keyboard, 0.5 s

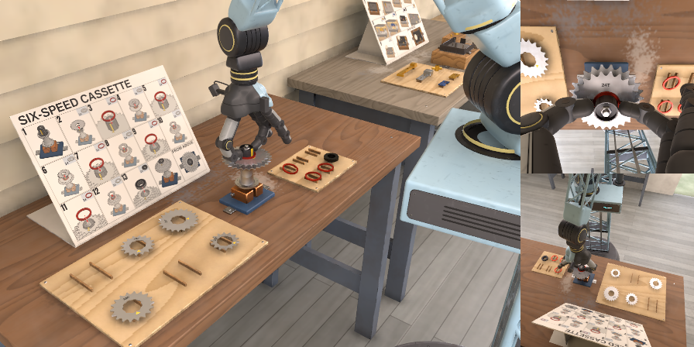R -32 573 1098, 2 100 -1, 65 -1 76, 35, tips 0 -31 158, 30 113 166, 0 27 160, -30 113 166. Camera 693, 0 50 87, 100 0 0

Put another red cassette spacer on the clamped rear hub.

> z13 thumb 0 -9 2 index 0 5 -4 middle 0 10 0 ring 0 6 -4
